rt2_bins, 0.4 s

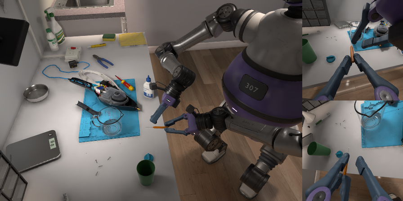R 544 -179 112, 65 -6 -76, -62 -62 -48, 20. L 521 -121 91, 66 -66 -36, -61 -75 26, 6. Camera 934 297 800, -45 -57 -69, -78 62 -1

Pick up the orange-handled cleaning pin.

0 120 82 123 142 169 93 204 125 126 126 131 126 122 254
